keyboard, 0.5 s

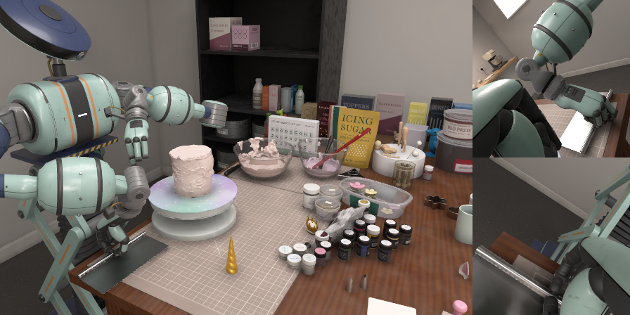R -305 551 747, 9 99 -12, -84 14 52, 0, tips 19 38 106, 19 57 107, 6 45 63, -10 43 56. L -283 385 916, 5 97 -25, -25 26 93, 0, tips 21 -44 80, 17 -48 124, 6 -43 75, -10 -40 67. Camera 553, 0 36 93, 100 1 0

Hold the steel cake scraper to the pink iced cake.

R> f2 thumb -1 -14 7 index -2 14 11 L> s1
